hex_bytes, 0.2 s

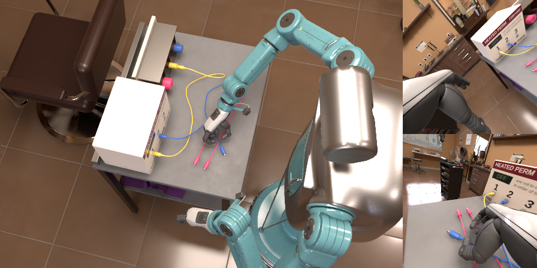R 2 1624 612, 18 89 -43, -92 0 -39, 12, tips 18 28 106, 17 66 108, 6 43 74. L -56 1426 276, 2 100 -1, 97 -2 -24, 96, tips 15 12 123, 21 -106 124, 4 -106 125. Base. Camera 1655, -4 93 37, 100 4 0

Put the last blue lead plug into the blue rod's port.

86B8189048AB8016B6DFF800800800800800800800800800800800800800800800000800800800800800800800800800800800800
